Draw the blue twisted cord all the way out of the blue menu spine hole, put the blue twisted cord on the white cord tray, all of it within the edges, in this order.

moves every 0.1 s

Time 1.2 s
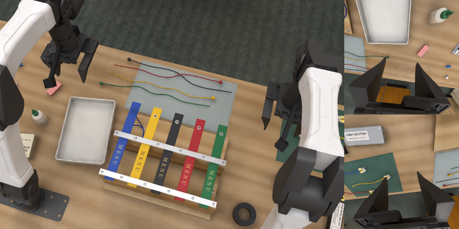C567 R574701325499600498404500528075 L432702366500600498404501528075

L500500500500500500460
L504495497501502499460
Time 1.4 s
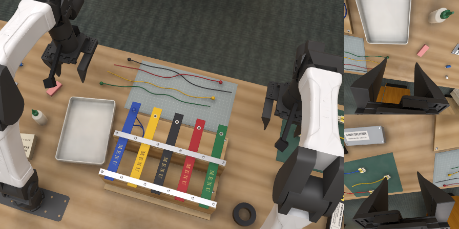C567 R574701325499600498404500528075 L432702366500600498404501528060

L511488493503506498460
L521480487506511496473
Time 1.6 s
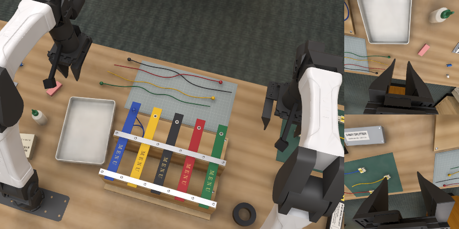C567 R574701325499600498404500528075 L435699364502600501406501533022

L531473481508516495500
L538470475509519494500
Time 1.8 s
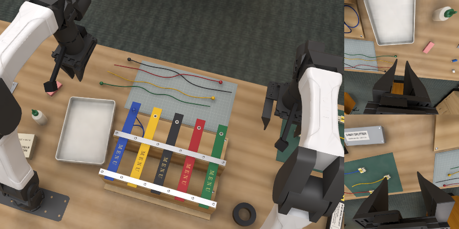C567 R574701325499600498404500528075 L442694361506600506410502543022

L542470472510520493500
L544473469510520493500
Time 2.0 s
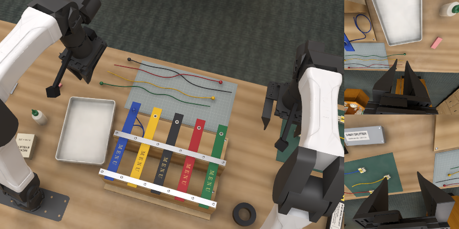C567 R574701325499600498404500528075 L447691357510599510414503551022

L545476468510521493500
L546480467510521493500
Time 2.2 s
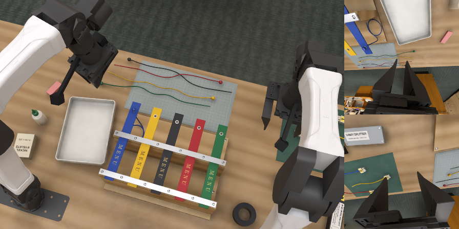C567 R574701325499600498404500528075 L455687352515598515421503562022

L548485465511521493500
L548493467510519494500
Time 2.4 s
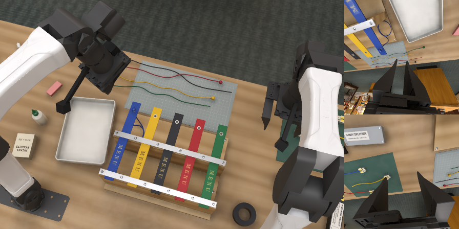C567 R574701325499600498404500528075 L464684346521596518430502571022

L546503472508515495500
L538512481505510497500
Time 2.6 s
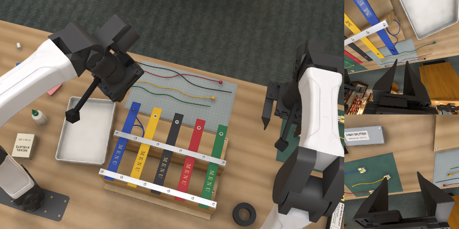C567 R574701325499600498404500528075 L471685342525594521436501577022

L527518489
L515516495
